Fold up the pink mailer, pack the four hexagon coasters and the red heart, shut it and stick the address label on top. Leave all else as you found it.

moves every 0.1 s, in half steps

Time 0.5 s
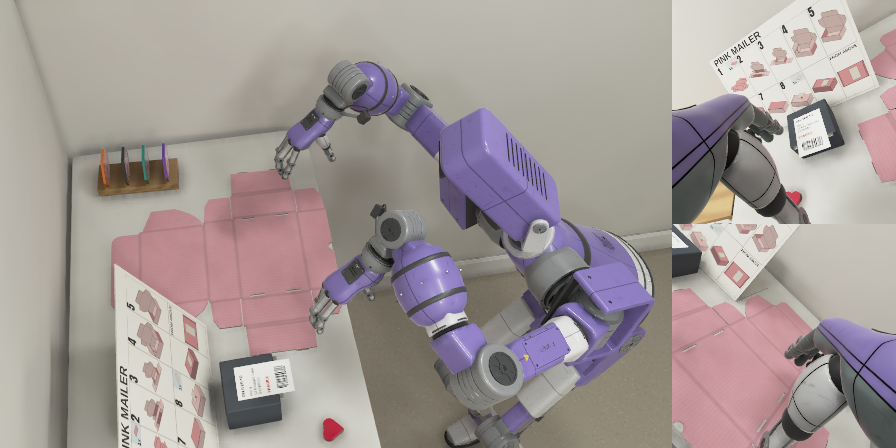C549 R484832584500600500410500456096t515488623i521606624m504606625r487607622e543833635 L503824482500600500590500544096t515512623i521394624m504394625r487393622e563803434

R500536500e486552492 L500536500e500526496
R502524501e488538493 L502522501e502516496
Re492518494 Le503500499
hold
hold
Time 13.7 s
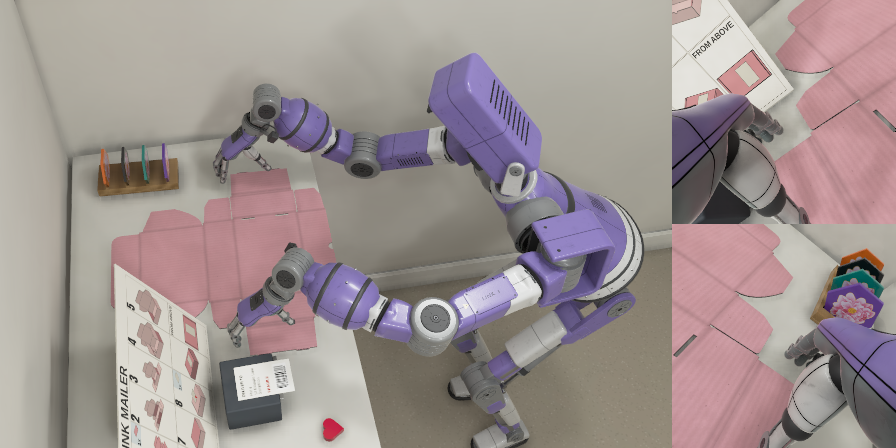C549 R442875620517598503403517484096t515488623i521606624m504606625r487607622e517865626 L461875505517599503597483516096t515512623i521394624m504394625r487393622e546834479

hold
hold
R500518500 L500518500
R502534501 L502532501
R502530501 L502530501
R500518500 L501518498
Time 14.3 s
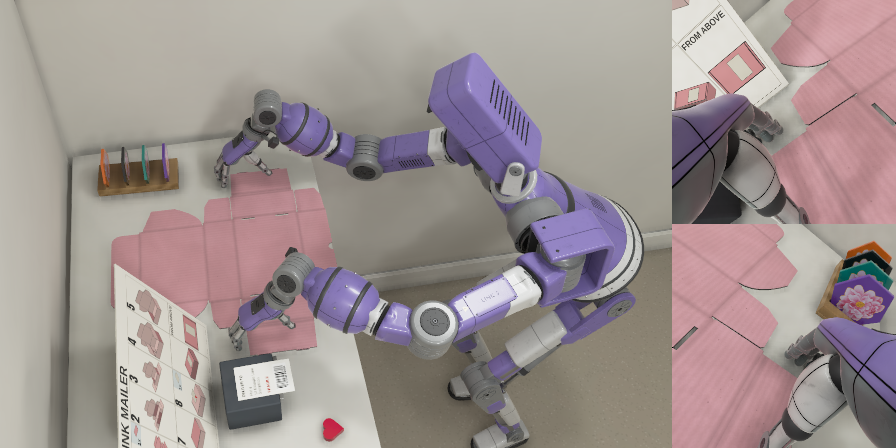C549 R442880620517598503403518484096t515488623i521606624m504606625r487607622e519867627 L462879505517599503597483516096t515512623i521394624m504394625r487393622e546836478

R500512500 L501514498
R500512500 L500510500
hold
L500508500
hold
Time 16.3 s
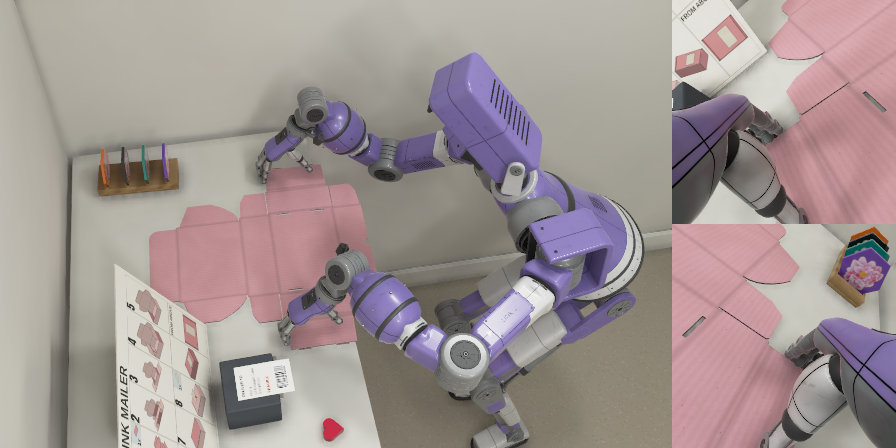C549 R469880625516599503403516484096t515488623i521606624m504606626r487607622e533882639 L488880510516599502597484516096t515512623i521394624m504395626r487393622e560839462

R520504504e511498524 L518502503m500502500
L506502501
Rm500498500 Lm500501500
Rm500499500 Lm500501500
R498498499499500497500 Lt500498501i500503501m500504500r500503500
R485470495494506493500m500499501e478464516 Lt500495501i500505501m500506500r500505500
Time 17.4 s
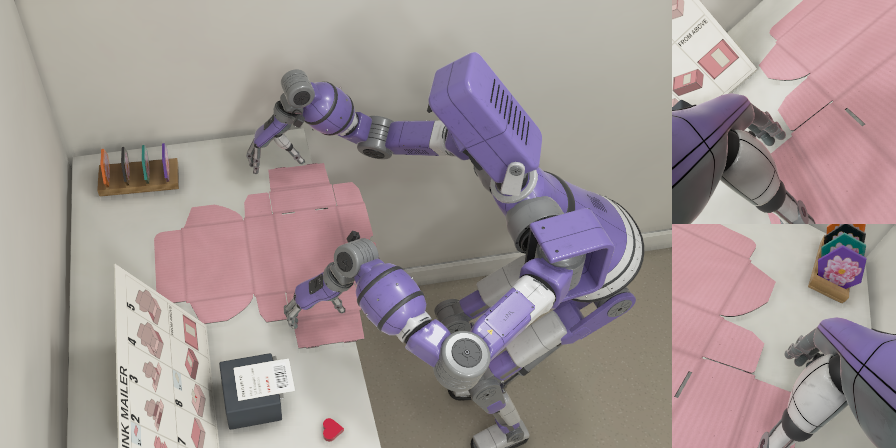C549 R462869622525596485403526500096t515488623i521606624m504606625r487607622e526866645 L491875517513599502599487505085t515502626i521403626m504401625r488400622e559837462

R471478487480528487500e477468488 L526500570503532512500t500501500i500499500m500501500
R473478486481528488500e480472487 L526500570503532512500t500496500i500502500m500502500
R473478486481528488500e480472485 L526500570503532512500t500503499i500498499m500499500
R472478488481528488500e481472483 L526500570503532512500i500498499
R473480486481528489500e485472489 L527502568502532512500
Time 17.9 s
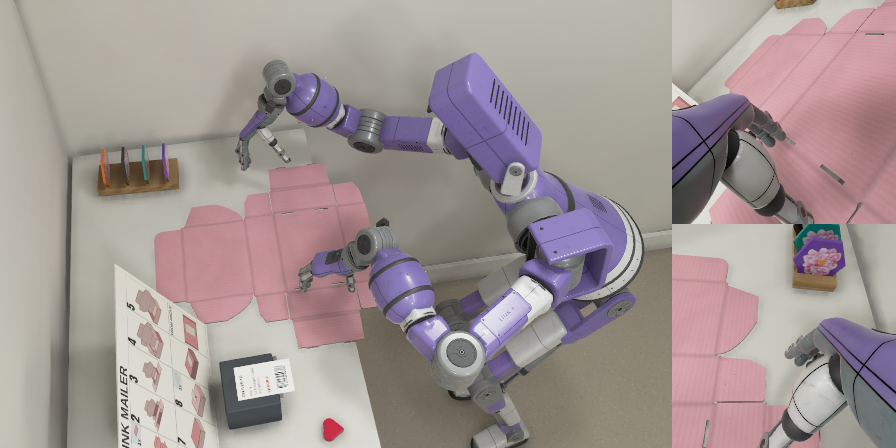C549 R455862617530587460410540519096t515488623i521606624m504606625r487607622e520858641 L498875536501600502597499475086t515502625i521402626m504402626r488400622e558840464

R473480486481528489500e487470494 L526504570502534512500
R474480489481528488500e487468494 L526502570503532512500
R475480487480528487500e489470495 L526506566504530511500t500501500
R473480486480528487500e491470496 L519514547503522508500
R474482489481528488500e493472497 L511522529502514505500
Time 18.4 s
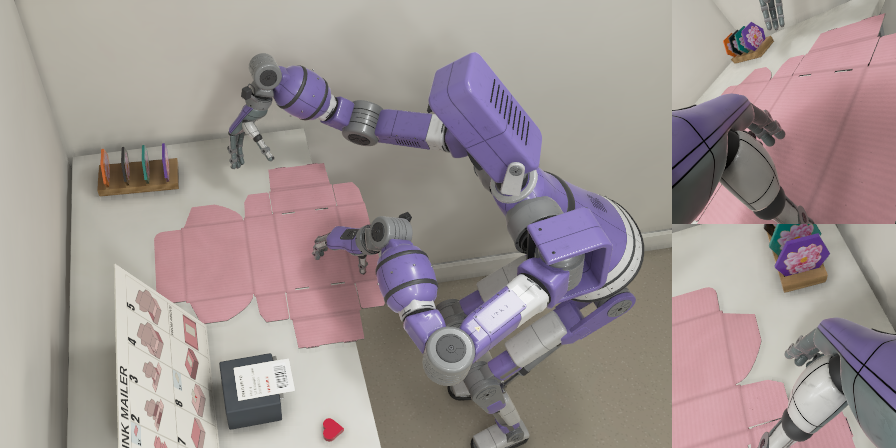C549 R447856613526573437423556532096t515488623i521606624m504606625r487607622e516849639 L504876553492600505585509449090t515506624i521401625m504401626r488400622e554843468

R478488490481528488500e496478500 L505526513
R480494491481528488500e497484501 L500526504500502500500
R480502496481528488500e499496497 L500520500499500502500
R482508497481528488500e500504496 L501510498499500506500
R483514495480528487500 L503506499498500510500
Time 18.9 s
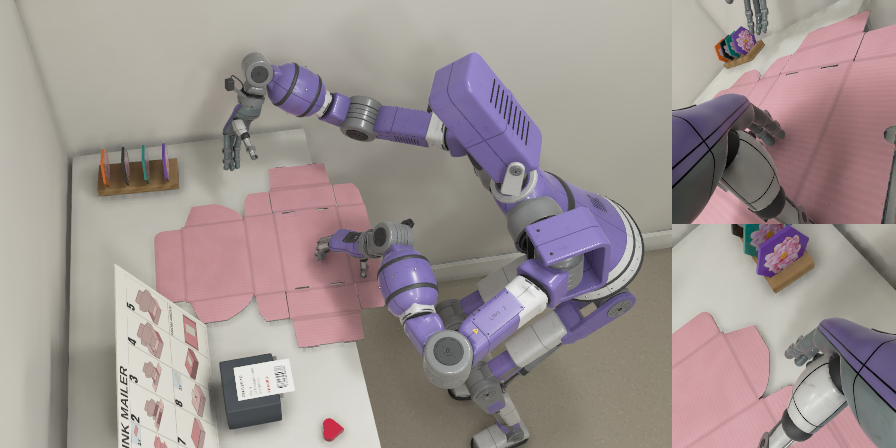C549 R441855610515557419441570539096t515488623i521606624m504606625r487607622e515846639 L505882555489599505584512446090t515506624i521401625m504401626r488400622e555847468

R484514497480528487500 L503504499499500513500
R486516498481528488500 L504506500498500514500
R486518498481528488500 L504506500497500516500
R486518498481528488500 L504506500497500518500t499499500
R486520496481526488500 L504506500497500518500
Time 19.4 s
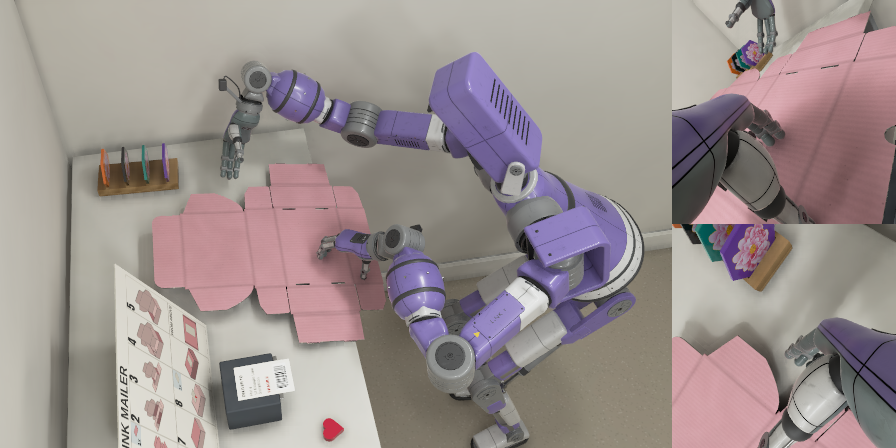C549 R436858609498540408461584537096t515488623i521606624m504606625r487607622e516850638 L506882555475597503581522446090t516506624i521401625m504401626r488400622e557850467

R485522494481526488500 L504506502498500514500
R484528491481526488500 L502504501500500511500
R489536486487520490500 L500504500499500508500
R493542482492512494500
R495530487
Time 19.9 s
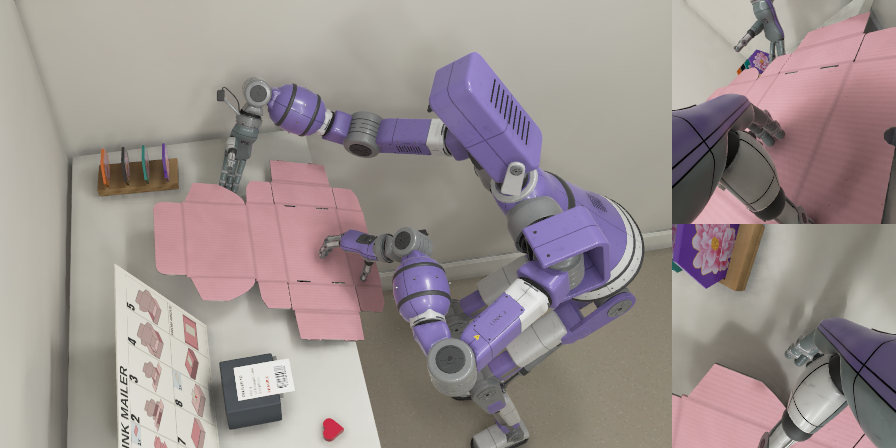C549 R433866606483527405476592531096t515488623i521606624m504606625r487607622e518857636 L506883555467594502579529446090t515506624i521401625m504401626r488400622e557852467

L500502500499500502500
hold
hold
R498500490487498501500
R495502481472496503500
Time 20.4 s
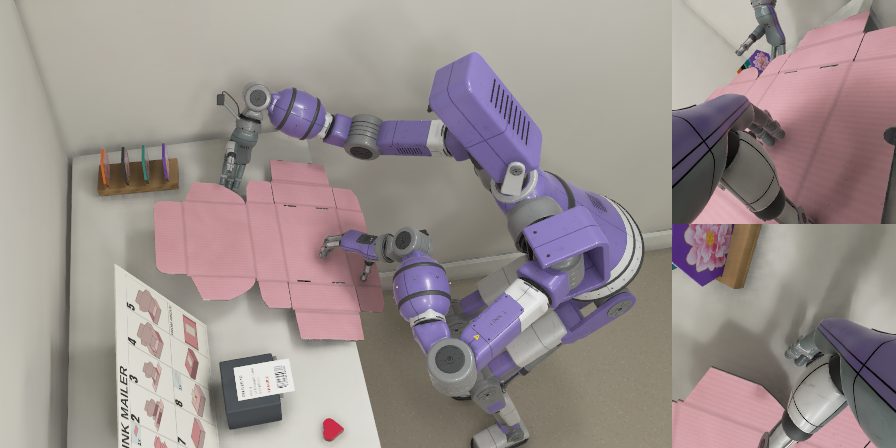C549 R432867605483524404476593527096t515488623i521606624m504606625r487607622e518858635 L506883555466594501579529446090t515506624i521401625m504401626r488400622e557853467

R495504476468496504500 L498500499
R494502478468496504500
R495500481466496503500
R495500481465496505500
R496502479467496505500
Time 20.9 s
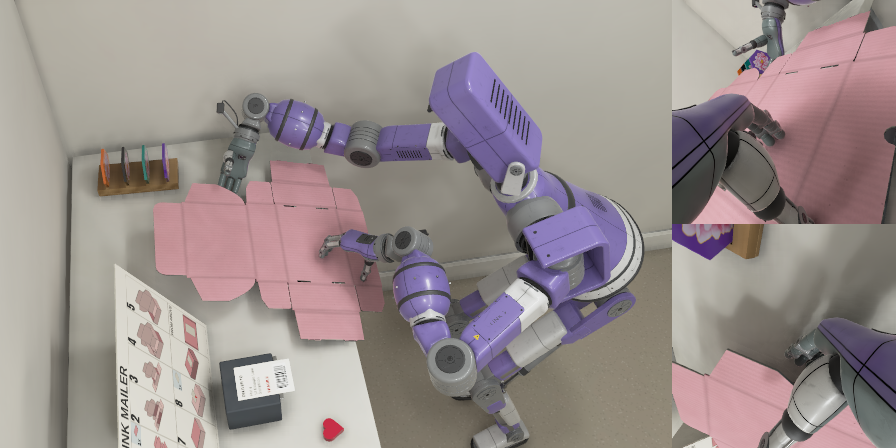C549 R431867598487492401471596496096t515488623i521606624m504606625r487607622e518861632 L506883555466594501579529446090t515506624i521401625m504401626r488400622e557852467

R496502474468496504500
R496500468470496504500 L498500499503500493500
R497500462474496504500 L494496498505500483500
R499500473484498502500 L493492497503500477500
L490488498504502476500
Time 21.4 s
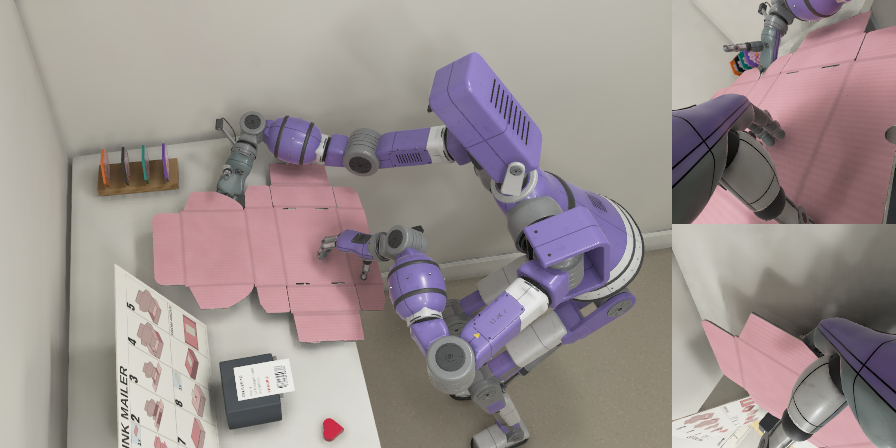C549 R430866591491467406468591472096t515488623i521606624m504606625r487607622e517863627 L506882555477597503582521446090t515506624i521401625m504401626r488400622e556850468

L479488498502508479500
L467488496498512484500
L459490493495514487500e485472509
L456494492497516488500e484472513
L447500492495518487500
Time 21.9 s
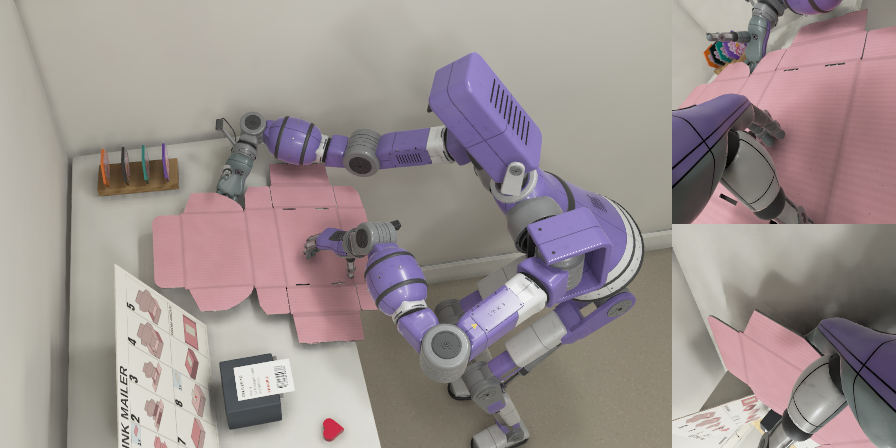C549 R430866591491467406468591472096t515488623i521606624m504606625r487607622e517863627 L497880554493600502578507437090t515505624i521401625m504401626r488400622e553843470

L445508491495520487500
L463516495497514492500
L488524497
L499524497
L501520498m499498500
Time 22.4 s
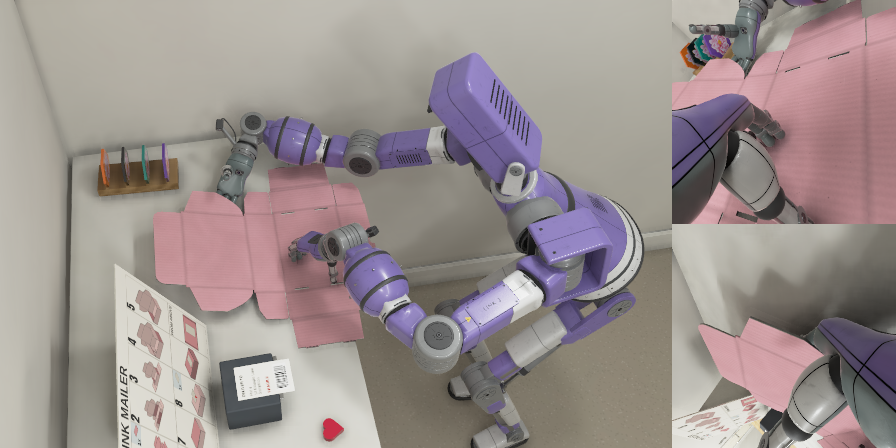C549 R430866591491467406469591472096t515488623i521607624m504606625r487607622e517864627 L489882553499600501571502429089t515505624i521401625m504402625r488400622e550843474

Ri500498501 L501520498
R498500499
Lt501499500m499497501
Lm499496501
R500498500501498503500
R507492499503492514500 Lt501499501
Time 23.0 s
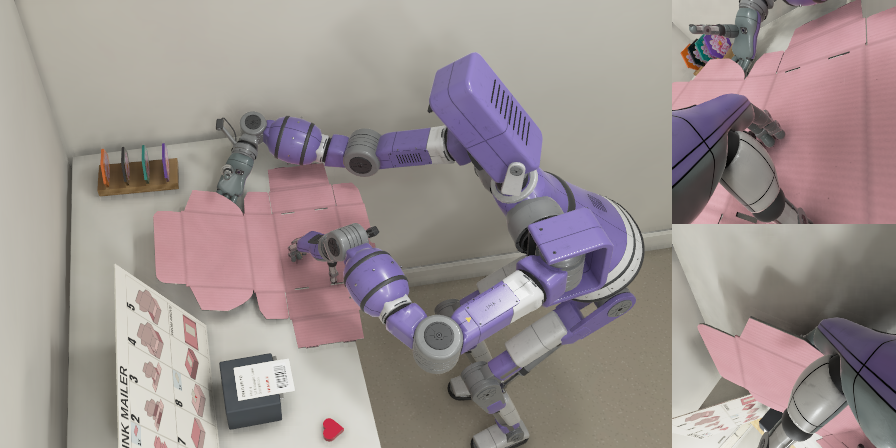C549 R431865591493468406467590472096t515488623i521606624m504606625r487607622e517863627 L489883553498600501571502429090t515506624i521401625m504402625r488400622e550843474

R515484496501486527500i500498501 Lm499495501
R519480495504482532500
R521478496504482532500 Lt501499500
R522480499504482532500 Lm500494501
R524482500504482532500 Lt501499500m500493501
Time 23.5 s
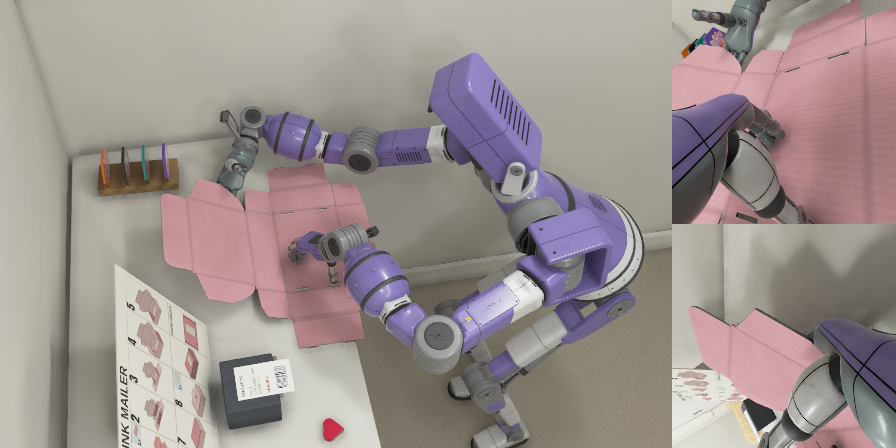C549 R438860590517473405446578468096t515488623i521606624m504606625r487607622e517862628 L489882553498600501571502430090t515506624i521401625m504402625r488400622e550843474

R525482502503482534500
R524482504503482534500
R524484506504482532500 Lm499493501
R524484506502482531500 Lm499492501
R524484506502484531500
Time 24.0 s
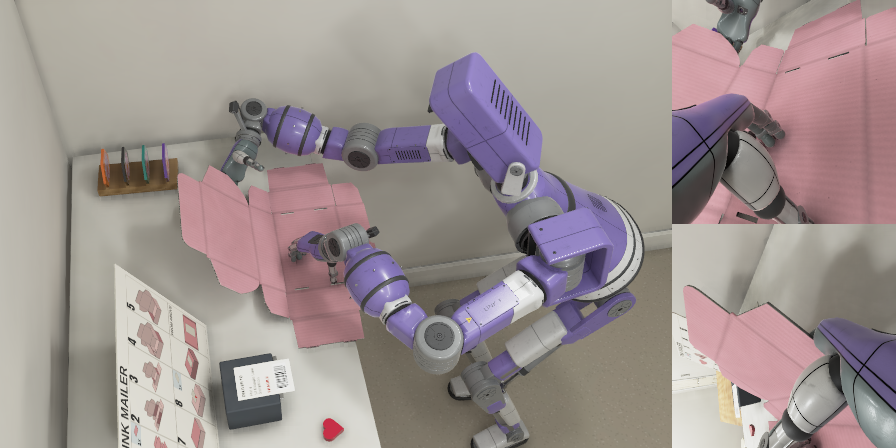C549 R445856592539484409430560460096t515488623i521606624m504606625r487607622e516860629 L489882553498600501571502430089t515506624i521401625m504402625r488400622e550843474

R525484509504484532500
R525486509504482532500 Lt501499500
R523488508503482534500 Lm499491500
R525490507503482534500
R525492507503482534500
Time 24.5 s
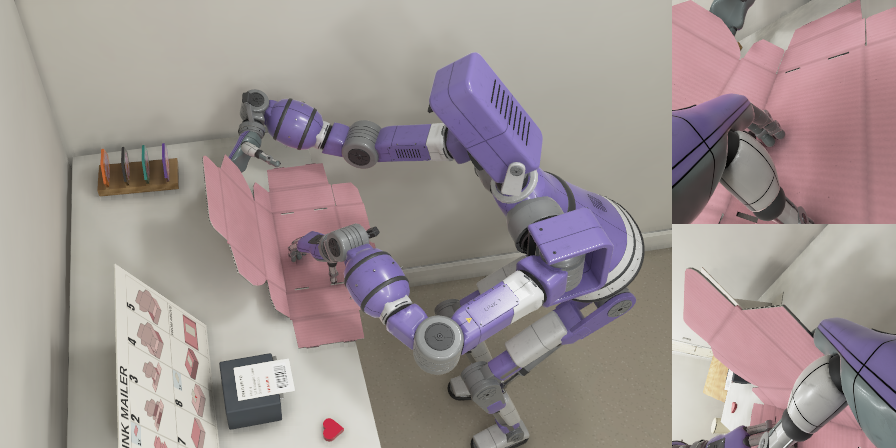C549 R453853594555503416422538450096t515488623i521605624m504606625r487607622e516860631 L489882553498600501571502430090t515506624i521401625m504400626r488400622e550843474

R525494509504484532500 Lm499491500
R526494509504484532500e506504516
R527496507504482532500e509502524
R527498507504482532500e510500528
R529500508502482531500e511502529 Lt501498501m499494500
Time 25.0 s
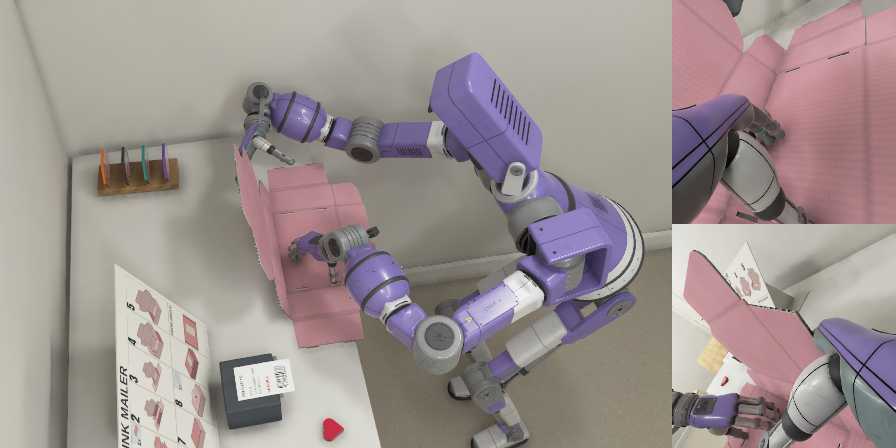C549 R461852597563524426422515439096t515488623i521605624m504606625r487607622e518860635 L489882553498600501571502430091t515506624i521401625m504399625r488400622e550843474

R531502509501482533500e512504532
R532504507504482532500e514504532
R532504507504482530500e516504533 Lm500495500
R532506507504482532500i500499500e517504531 Li500501500m500496500
R536508507504482532500e519506532 Lt500495501i500503501m500501500
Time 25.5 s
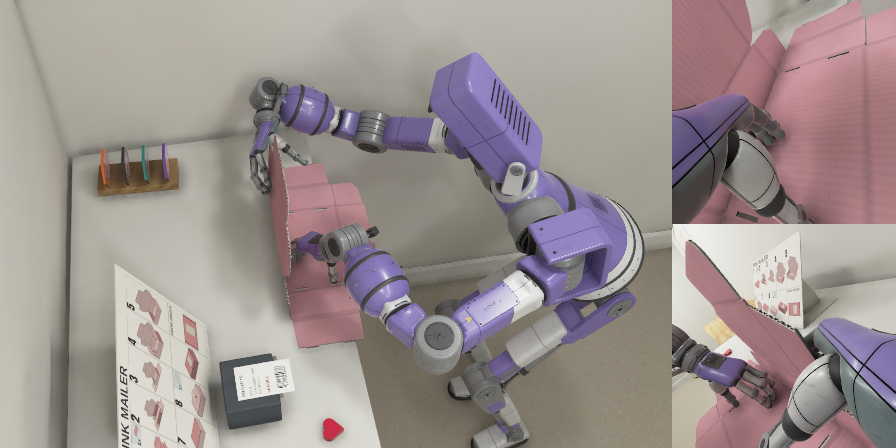C549 R470854599563547438432495427096t515488623i521604625m504606625r487607622e523861644 L489882553498600501571502430091t515506625i521401625m504398625r488400622e550843474

R536508507504482530500e519508528 Lt500490501i500506501m500503500
R532510507503482528500i500502499
R504506502500496504500 Lt500491502
R476500496498510480500i501505498 Lt500492501i500502500
R464498493496516468500 Lt500494501i500500501
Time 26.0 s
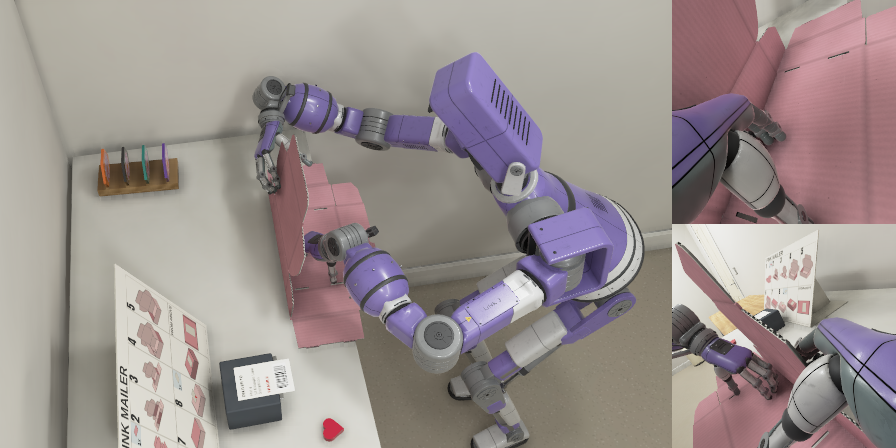C549 R472855600563550440435492425096t515488623i521603625m504606625r487607622e525862647 L489883553499600501571501430089t515506625i521404626m504399624r488400622e549843474

R462498492496516468500i501505498 Lt500495501i500499500
R465500491498516469500i500505498 Lt500496501
R465502491496518468500
R466504492496518468500 Lt500495501
R466504492496516468500
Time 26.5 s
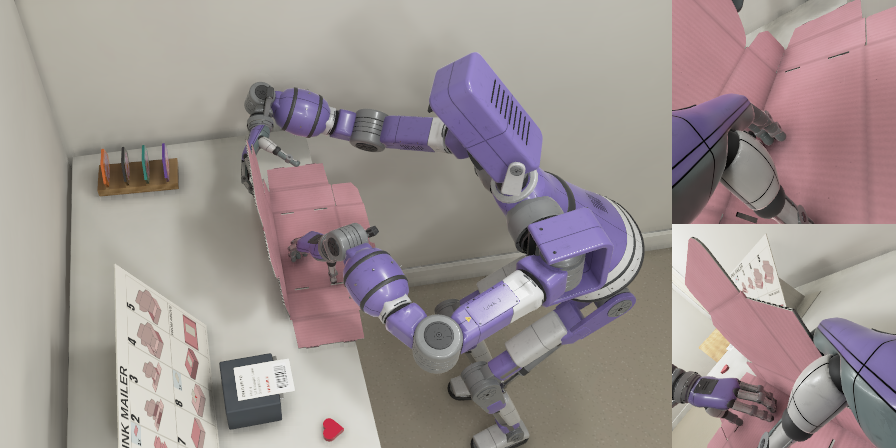C549 R463854597564528429424511436096t515488623i522606624m504606625r487607622e521859643 L489883553499600501571501430089t515506625i521404626m504399625r488400622e549843474

R466506492498516469500 Lt500496501
R468508493498518469500i499503499
R471510492496518468500 Lm500502501
R471512492496516468500
R471514492496516468500i500500499 Lt500495501
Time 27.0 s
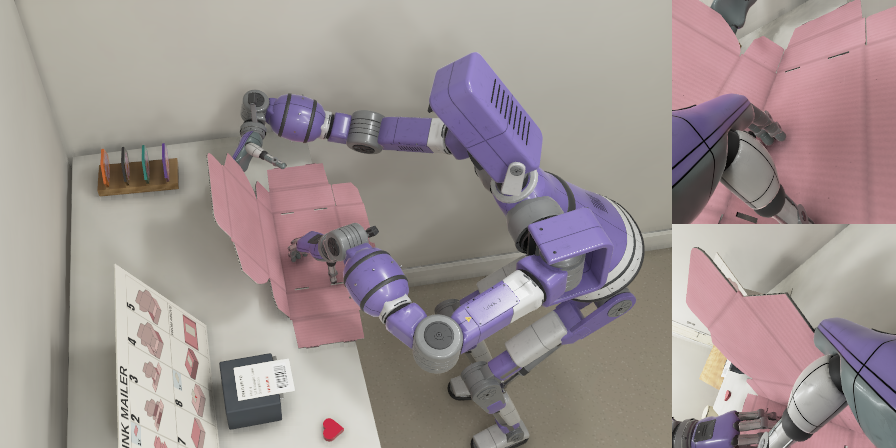C549 R455855595558507419422533447096t515488623i521609623m504606625r487607622e519857639 L489883553499600501571501430089t515506625i521404626m504399625r488400622e549843474

R471514492496518468500i500499500
R473514493498518469500 Lt500494501
R474514491498516469500i500499501 Li500501500
R472514490496516468500
R474512491496516468500
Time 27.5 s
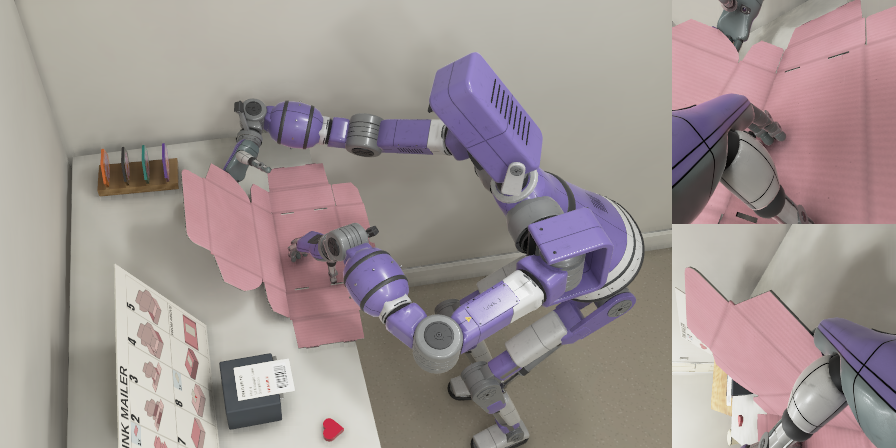C549 R447858592544488411428554457096t515488623i521607624m504606625r487607622e518858637 L489883553499600501571501430089t515506625i521404626m504399625r488400622e549843474

R474512491496518468500
R475514491498516471500 Lt500495501i500499500
R483510495500510480500 Lt500496501
hold
hold
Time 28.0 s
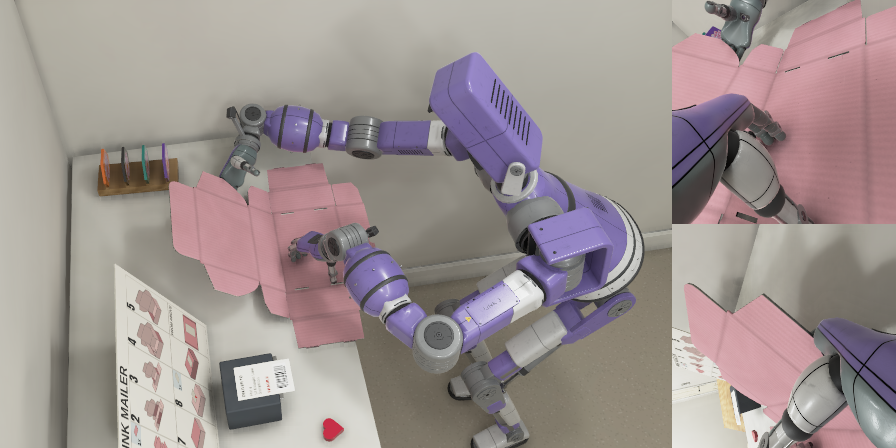C549 R443860591532480408435566463096t515488623i521607624m504606625r487607622e518859636 L489883553499600501571501430090t515506625i521403626m504399625r488400622e549843474

Lt500495501
Lt500494501i500501500
Lm500503501
hold
Ri501499500
Lt500495501
Li500499500m501502501
Lt500496501
R496502498
L502508496499498497500t500491501i500504500m500503501r500502500
